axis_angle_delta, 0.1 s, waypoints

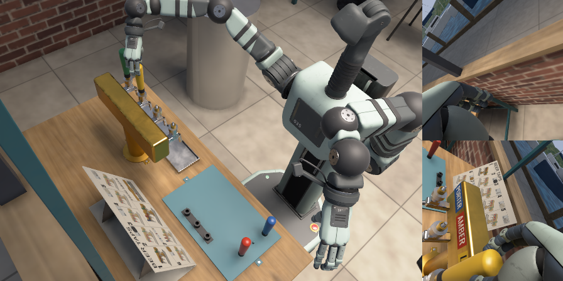R 477 -511 377, -1 0 -100, 69 72 0, 28, tips 13 19 105, 20 60 105, 5 60 105, -8 34 56. L 499 299 542, 1 0 -100, -66 -75 -1, 81, tips 13 10 103, 18 -89 104, 3 -89 105, -11 -90 102. Base. Camera 862 337 1237, -39 -43 -81, -80 60 7

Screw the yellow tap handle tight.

right position: 0.0 0.1 0.1; rotation: 0.07 0.10 0.99 1.2; gripper: 1.2; thumb: 0.0 0.3 -0.1; index: 0.0 0.1 0.0; middle: 0.0 -0.1 0.0; ring: 0.0 0.0 0.0
left position: -0.1 0.2 0.0; rotation: 0.02 -0.23 -0.97 0.2
base: 0.0 0.0 0.0
